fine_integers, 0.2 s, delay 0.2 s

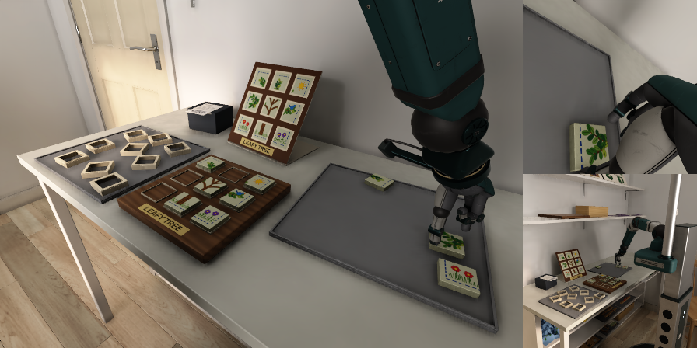R 658 -367 40, -4 -9 -100, 91 -42 0, 41, tips 15 8 124, 15 86 125, 7 43 74. Camera 172 -353 351, 66 57 -50, 66 -75 2
65799,-36684,3967,26007,16581,-1248,4138,1537,803,12449,1517,8566,12540,661,4315,7385

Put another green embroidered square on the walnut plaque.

65764,-36347,3781,17404,19734,-5472,4132,1534,786,12449,1522,8606,12536,662,4316,7397
